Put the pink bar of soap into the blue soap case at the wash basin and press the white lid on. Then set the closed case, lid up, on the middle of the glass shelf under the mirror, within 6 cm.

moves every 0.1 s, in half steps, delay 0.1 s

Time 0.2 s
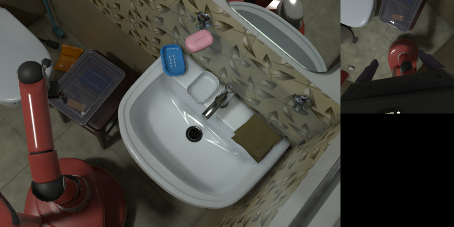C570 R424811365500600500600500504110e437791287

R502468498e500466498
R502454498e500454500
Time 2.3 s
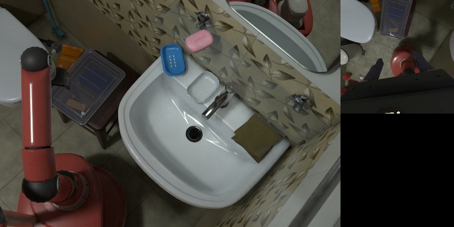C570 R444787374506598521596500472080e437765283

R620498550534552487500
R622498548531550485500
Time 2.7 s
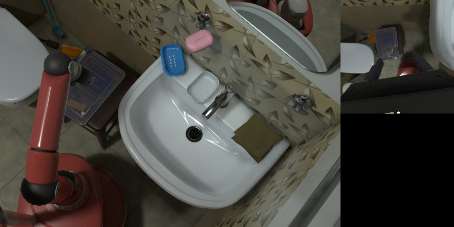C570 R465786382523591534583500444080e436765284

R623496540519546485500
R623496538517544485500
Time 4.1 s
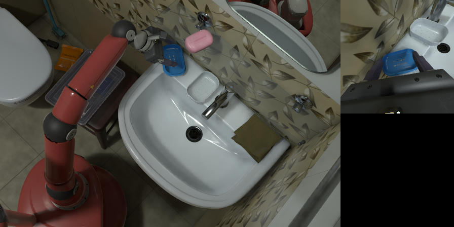C570 R535784403574567508511500401080e445771329

R498498500500500500500
hold
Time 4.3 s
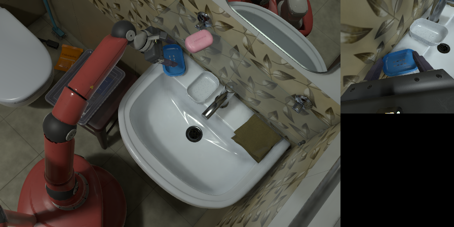C570 R535784403574567508511500401080e445771329

hold
hold
hold
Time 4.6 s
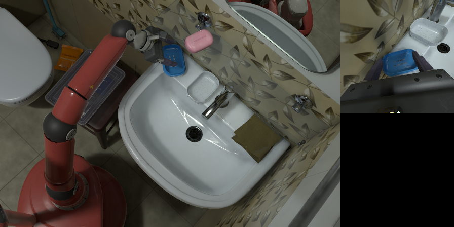C570 R535784403574567508511500401080e445771329

R500498496
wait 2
R498498498
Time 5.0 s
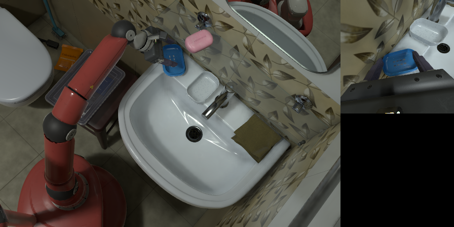C570 R535784403574567508511500401080e445771329

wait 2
R516522501500496492500
R528546501502492486500
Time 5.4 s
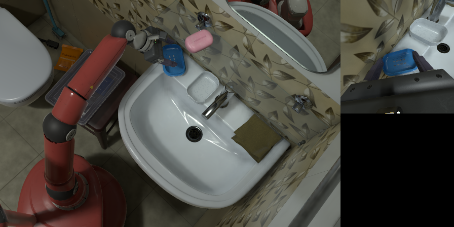C570 R535784403574567508511500401080e444771328

R522556501502492488500
R506548498
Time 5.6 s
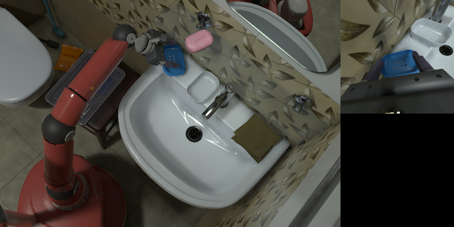C570 R539790403577562511514500401080e443770326

R500528500
R500510498
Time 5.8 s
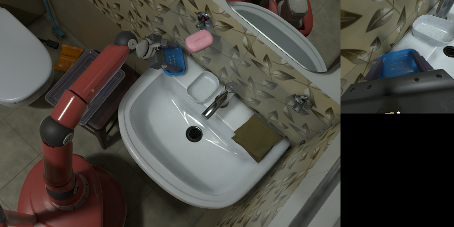C570 R539795403578562512515500401080e443769325

hold
hold
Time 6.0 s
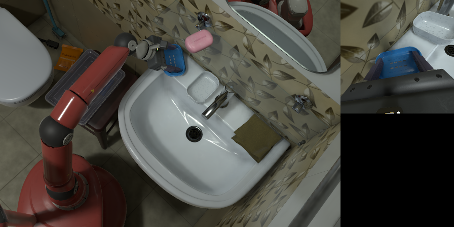C570 R539796403578562512515500401080e443769325

R500496498500500500516
R500494498
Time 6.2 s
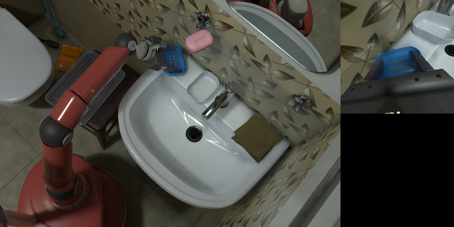C570 R539796403578562512515500401080e443769325

hold
R500496498500498500500
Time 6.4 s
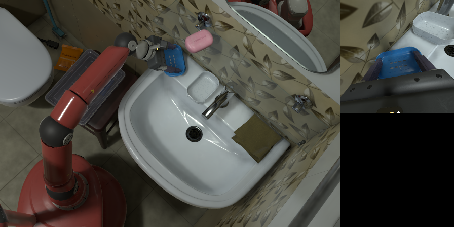C570 R539795403578562512515500401092e443769325

R498496498500484500500
R498496496500468500500
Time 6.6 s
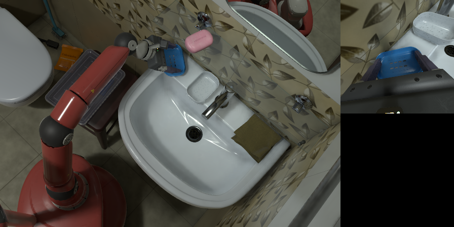C570 R539795403577562515519500402092e443769324

R496498494500456500500
R496500496500450500500
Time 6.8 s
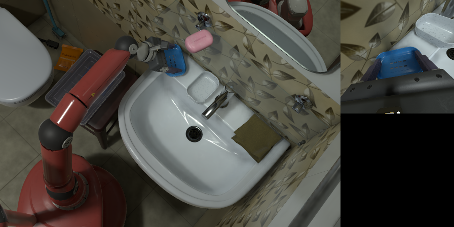C570 R539795403575562523530500405092e443767318

R496500496500448500500
R494498496500450500500
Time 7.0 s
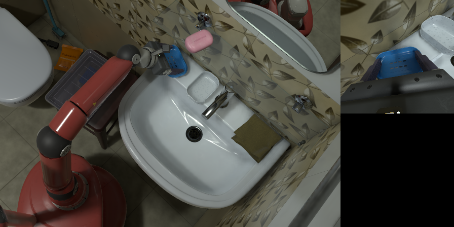C570 R539795403570562537547500412092e443766313

R494498496500450500500
R494498498500452500500
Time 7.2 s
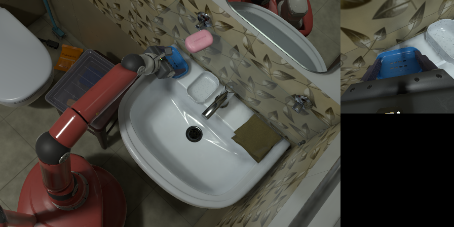C570 R538795402562562548561500421092e443766309

R496498500500458500500
R496498502500466500500
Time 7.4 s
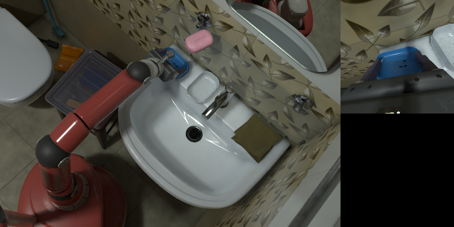C570 R538795402553562558574500432092e444766308

R498498500500480500500
R498498500500492500500
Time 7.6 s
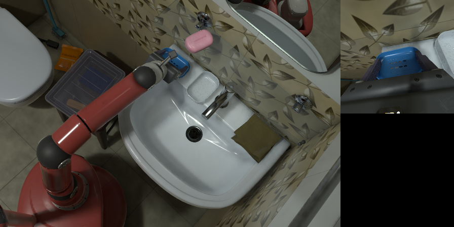C570 R537795402547562563580500441092e444766308

hold
hold
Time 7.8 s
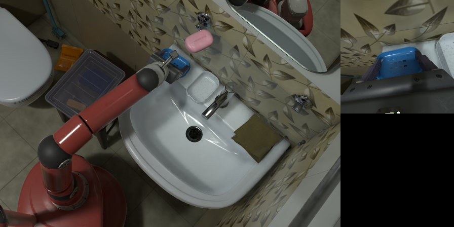C570 R537795402546562564581500442092e444766308

hold
R498498498500500500496
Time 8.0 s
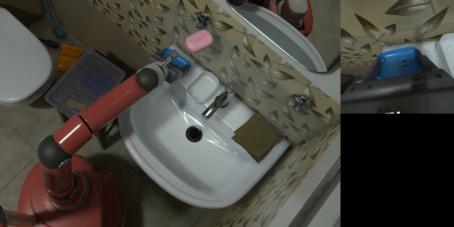C570 R537795402546562564581500442092e444766308

hold
R500498498500500500496
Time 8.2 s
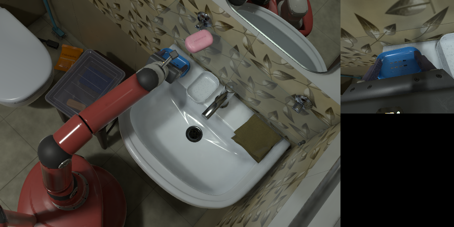C570 R537795402546562564581500442088e444766308

hold
R500494498
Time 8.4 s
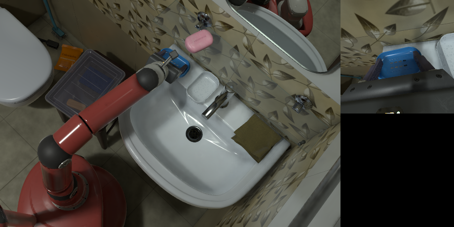C570 R537795402546562564581500442084e444766308

R498472498
R498444494
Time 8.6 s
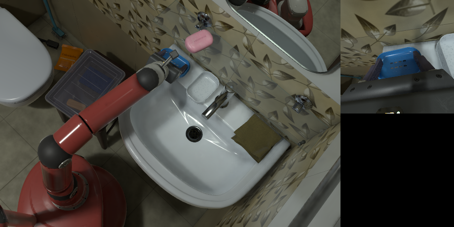C570 R537793402546562564581500442084e445766309

R495418480502504498500
R493404464504508496500
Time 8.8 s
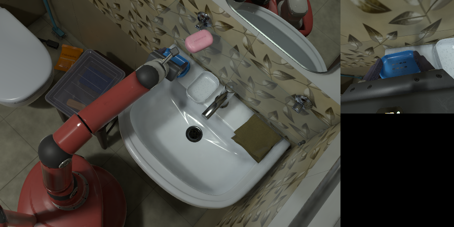C570 R537785401546562564581500441084e444766308

R488396452504512496500
R488396444504514496500
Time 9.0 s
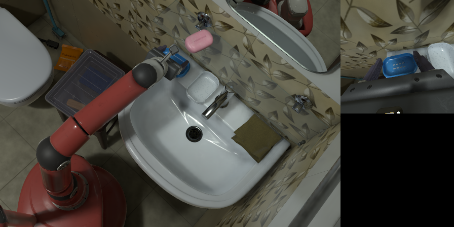C570 R536775396550560563578500438084e443765306

R488394442504514496500
R488394444504514494500
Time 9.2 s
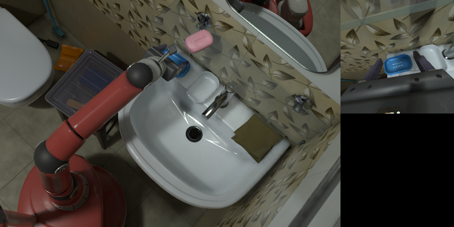C570 R535764390554558561575500434084e442765304

R492390450506516492500
R498388456510520488500
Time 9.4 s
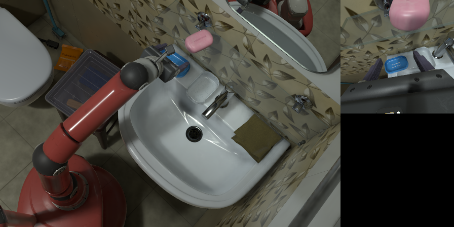C570 R533750384560554558570499429084e441765303

R507388466517522485500
R511392476519524481500
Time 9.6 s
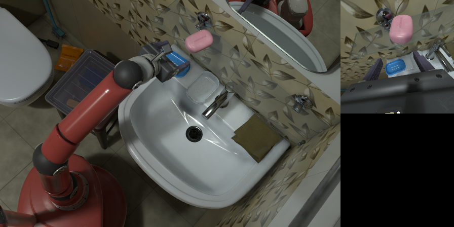C570 R534738381568547556564500423084e442765304

R513410484517520483500
R508434488510514486500
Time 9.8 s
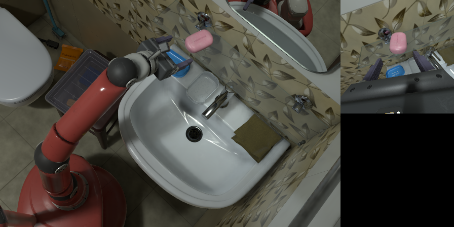C570 R535729379574540554559500419084e443765306

R506466494506508492500
R502486496
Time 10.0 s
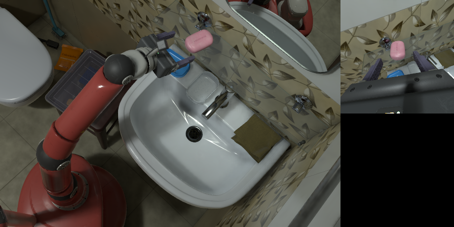C570 R536727379576538553557500418084e444766307

hold
hold
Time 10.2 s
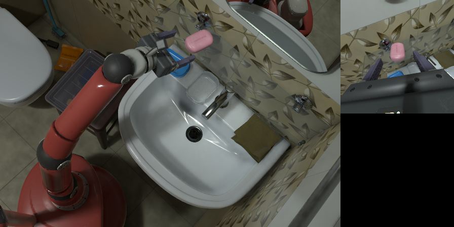C570 R536727379576538553557500418084e444766307

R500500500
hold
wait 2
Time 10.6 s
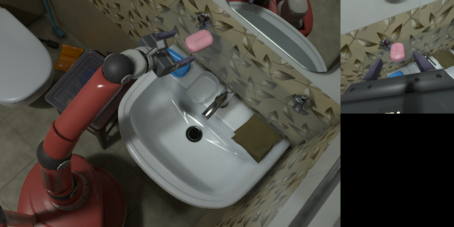C570 R536727379576538553557500418084e444766307

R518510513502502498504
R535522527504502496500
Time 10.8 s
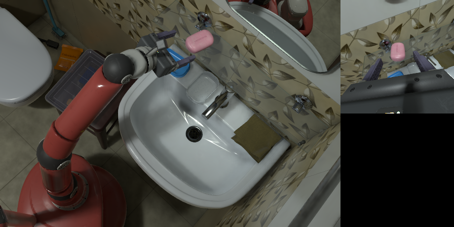C570 R537727380577537553556500417086e444766308

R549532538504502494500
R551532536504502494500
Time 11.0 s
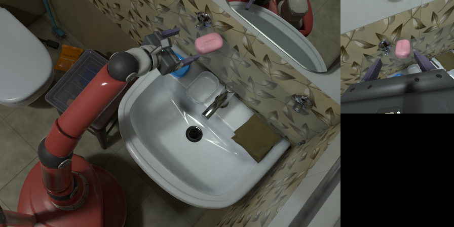C570 R542731384578535553556501417088e445766310

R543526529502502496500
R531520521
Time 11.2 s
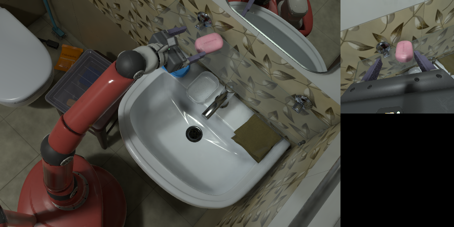C570 R547734387579533552555500417088e447767312

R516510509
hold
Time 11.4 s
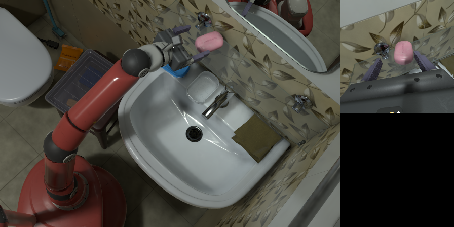C570 R549735389579533552555500416088e448767313

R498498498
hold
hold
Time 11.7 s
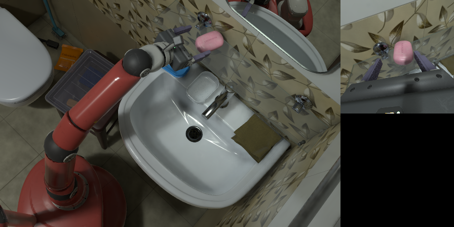C570 R549735389579533552555500417088e448767313

hold
R512498486500512500500
R527498477500520500500
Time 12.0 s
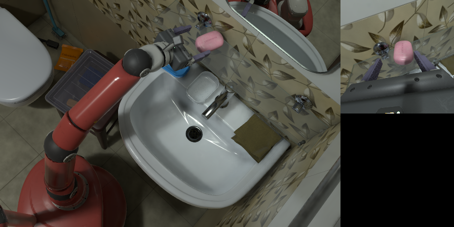C570 R550735388580533550553500415088e448767314

R536500487500516500500
R536500503
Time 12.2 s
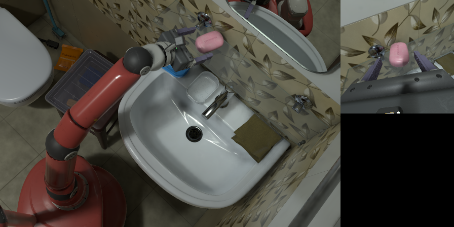C570 R553735386583533545547500412088e450768316

R524500509
hold
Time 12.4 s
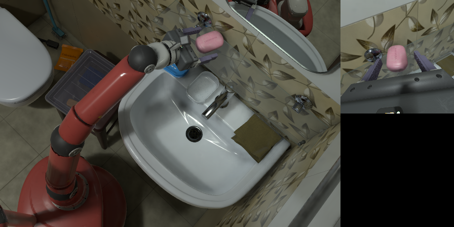C570 R557736387583533544547500412088e453769319

R498496498
hold
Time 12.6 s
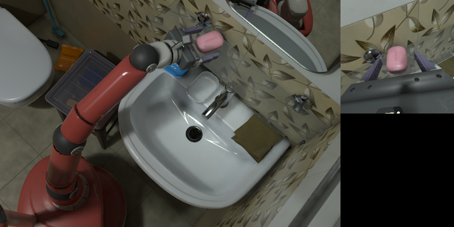C570 R556735387583533544547500412088e453769319

R500498498500500500496
hold
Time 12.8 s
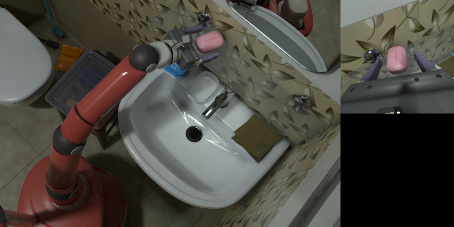C570 R557735387583533544547500412084e453769319

R498498498500500500496
R498498498
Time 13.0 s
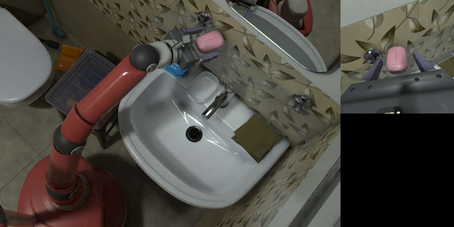C570 R557735387583533544547500412080e453769320

R498498498500500498496
hold
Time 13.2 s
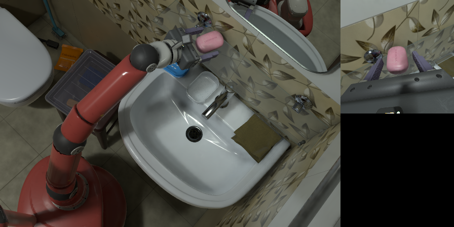C570 R557735388584533544547500412076e453769319

R498498498500500500496
hold
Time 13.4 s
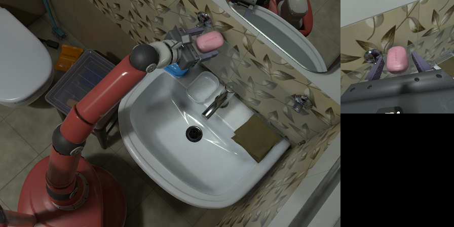C570 R557735388584533544547500412072e453769319

R500498498500500500496
hold
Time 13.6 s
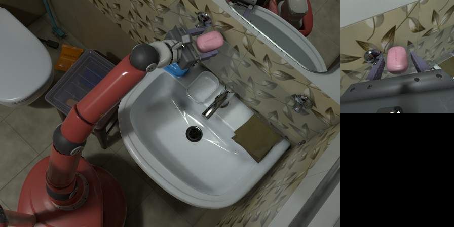C570 R557735388584533544547500412068e453769320

R498498496502500500496
hold
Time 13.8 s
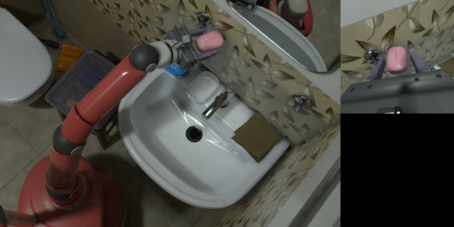C570 R557735388584533544547500412064e453769319

R498498498500500500496
hold
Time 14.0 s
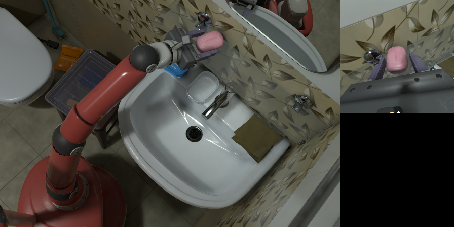C570 R557735387584533544547500412060e453769319

R500498498500500500496
hold
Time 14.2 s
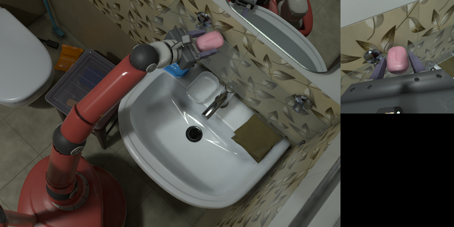C570 R557735388584533544547500412057e453769319

R498498496500500500496
R498498498
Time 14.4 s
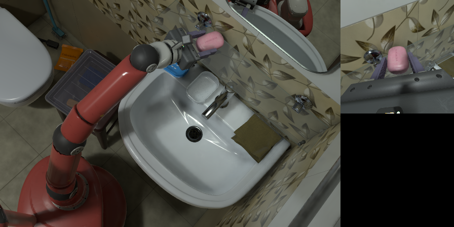C570 R557735387584533544547500412055e453769319

R496494496500502500496
R484476489500504500500
